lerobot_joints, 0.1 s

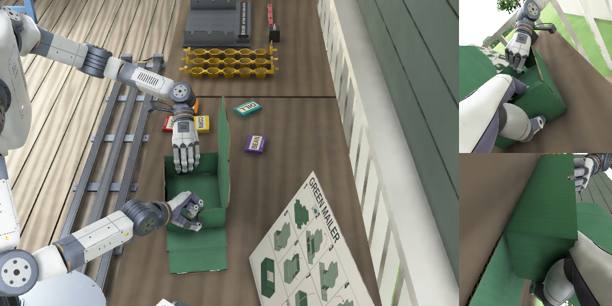R joints 4 43 -30 105 43 -22 -65, 544 -200 26, 78 -10 -62, 20 97 10, 0, tips 12 35 107, 20 49 106, 7 45 62, -11 43 56, -22 42 51. L joints 46 30 -62 75 109 -60 -78, 515 39 30, -5 -33 -94, 11 94 -33, 4, tips 16 -38 123, 22 -57 124, 4 -58 124, -12 -59 121, -27 -62 109. Torso joints 689. Base. Camera 408 -1395 1135, 14 79 -59, 98 -18 -1
{"right_j1.pos": 4.4, "right_j2.pos": 42.6, "right_j3.pos": -30.3, "right_j4.pos": 105.5, "right_j5.pos": 43.0, "right_j6.pos": -21.9, "right_j7.pos": -64.6, "right_grip.pos": 0, "right_thumb_x.pos": 12.3, "right_thumb_y.pos": 34.7, "right_thumb_z.pos": 106.8, "right_index_x.pos": 19.8, "right_index_y.pos": 48.5, "right_index_z.pos": 105.7, "right_middle_x.pos": 6.7, "right_middle_y.pos": 45.0, "right_middle_z.pos": 62.3, "right_ring_x.pos": -10.5, "right_ring_y.pos": 43.0, "right_ring_z.pos": 56.1, "right_little_x.pos": -22.1, "right_little_y.pos": 41.8, "right_little_z.pos": 51.2, "left_j1.pos": 45.6, "left_j2.pos": 30.2, "left_j3.pos": -62.4, "left_j4.pos": 75.2, "left_j5.pos": 108.8, "left_j6.pos": -59.9, "left_j7.pos": -77.8, "left_grip.pos": 4, "left_thumb_x.pos": 15.6, "left_thumb_y.pos": -38.3, "left_thumb_z.pos": 122.8, "left_index_x.pos": 22.0, "left_index_y.pos": -57.1, "left_index_z.pos": 124.5, "left_middle_x.pos": 4.2, "left_middle_y.pos": -57.9, "left_middle_z.pos": 123.9, "left_ring_x.pos": -12.2, "left_ring_y.pos": -59.2, "left_ring_z.pos": 120.6, "left_little_x.pos": -27.0, "left_little_y.pos": -62.3, "left_little_z.pos": 108.8, "t1.pos": 689.3, "forward.pos": 0.0, "left.pos": 0.0, "turn_left.pos": 0.0}

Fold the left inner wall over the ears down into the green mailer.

{"right_j1.pos": 4.1, "right_j2.pos": 42.4, "right_j3.pos": -30.9, "right_j4.pos": 104.0, "right_j5.pos": 42.7, "right_j6.pos": -19.4, "right_j7.pos": -65.9, "right_grip.pos": 0, "right_thumb_x.pos": 16.2, "right_thumb_y.pos": 47.2, "right_thumb_z.pos": 100.4, "right_index_x.pos": 21.8, "right_index_y.pos": 38.6, "right_index_z.pos": 99.6, "right_middle_x.pos": 6.7, "right_middle_y.pos": 45.0, "right_middle_z.pos": 62.2, "right_ring_x.pos": -10.7, "right_ring_y.pos": 43.2, "right_ring_z.pos": 55.8, "right_little_x.pos": -21.4, "right_little_y.pos": 41.7, "right_little_z.pos": 52.0, "left_j1.pos": 50.5, "left_j2.pos": 28.2, "left_j3.pos": -67.0, "left_j4.pos": 72.6, "left_j5.pos": 107.6, "left_j6.pos": -62.4, "left_j7.pos": -71.5, "left_grip.pos": 0, "left_thumb_x.pos": 19.4, "left_thumb_y.pos": -69.3, "left_thumb_z.pos": 106.3, "left_index_x.pos": 20.2, "left_index_y.pos": -39.3, "left_index_z.pos": 116.5, "left_middle_x.pos": 4.8, "left_middle_y.pos": -52.0, "left_middle_z.pos": 120.9, "left_ring_x.pos": -12.1, "left_ring_y.pos": -57.6, "left_ring_z.pos": 120.0, "left_little_x.pos": -26.6, "left_little_y.pos": -59.3, "left_little_z.pos": 108.4, "t1.pos": 688.5, "forward.pos": 0.0, "left.pos": 0.1, "turn_left.pos": 0.0}
